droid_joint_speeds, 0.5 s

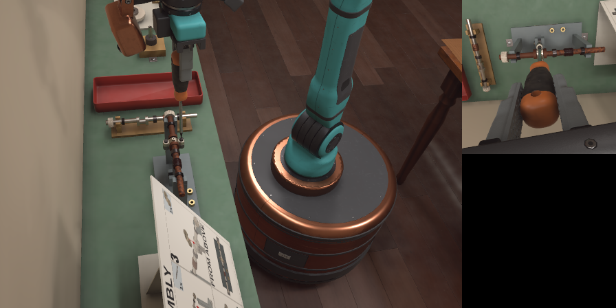R joints -22 1 75 0 104 23, 596 217 1183, 0 0 -100, 2 100 0, 31. Camera 783 827 1684, -29 -59 -75, -93 36 8

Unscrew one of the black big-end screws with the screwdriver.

[-0.01, 0.01, 0.00, 0.00, -0.01, 1.80, 1.00]
